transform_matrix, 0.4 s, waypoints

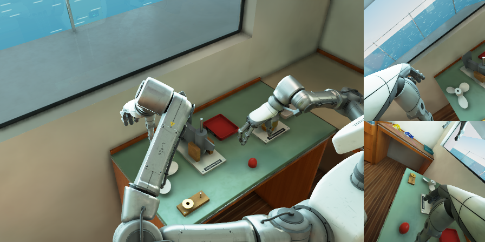R 486 -82 159, 0 0 -100, 37 93 0, 104, tips 9 -9 133, 26 111 135, 6 112 135, -11 43 72. L 567 362 395, 0 0 -100, -100 1 0, 104, tips 9 9 133, 25 -111 135, 6 -112 135, -11 -113 131. Camera -140 721 1123, 61 -43 -66, -59 -80 -2
right matrix: -0.929 0.370 0.000 0.486 0.370 0.929 0.001 -0.082 0.000 0.001 -1.000 0.159; gripper: 0.104; thumb: 0.009 -0.009 0.133; index: 0.026 0.111 0.135; middle: 0.006 0.112 0.135; ring: -0.011 0.043 0.072
left matrix: -0.006 -1.000 -0.003 0.567 -1.000 0.006 -0.002 0.362 0.002 0.003 -1.000 0.395; gripper: 0.104; thumb: 0.009 0.009 0.133; index: 0.025 -0.111 0.135; middle: 0.006 -0.112 0.135; ring: -0.011 -0.113 0.131

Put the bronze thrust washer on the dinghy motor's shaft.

right matrix: -0.929 0.370 0.000 0.486 0.370 0.929 0.001 -0.082 0.000 0.001 -1.000 0.105; gripper: 0.079; thumb: 0.011 0.001 0.133; index: 0.026 0.095 0.135; middle: 0.006 0.095 0.135; ring: -0.011 0.043 0.071
left matrix: -0.188 -0.982 -0.003 0.552 -0.982 0.188 0.000 0.344 0.000 0.003 -1.000 0.337; gripper: 0.075; thumb: 0.012 -0.007 0.134; index: 0.025 -0.095 0.136; middle: 0.006 -0.095 0.135; ring: -0.011 -0.095 0.131
